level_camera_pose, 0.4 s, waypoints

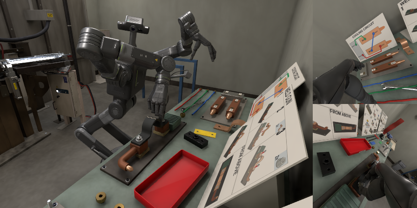R 25 356 668, 0 100 1, -27 1 -96, 4, tips 16 33 124, 16 60 125, 6 44 68, -10 41 59, -21 40 54. L 257 170 1019, 0 100 0, -96 0 28, 96, tips 15 12 123, 21 -106 124, 4 -106 125, -13 -107 122, -28 -104 102. Base. Camera 437, 0 40 92, 100 -1 0
R506589417500600501473501404004t500500500i500500500m500500500r500500500l500500500 L564542505500600500404500528096t500500500i500500500m500500500r500500500l500500500 B500500500

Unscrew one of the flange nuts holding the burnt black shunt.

R506589417500600500558500418000t499510497i501489497m500500497r500501498l500501498
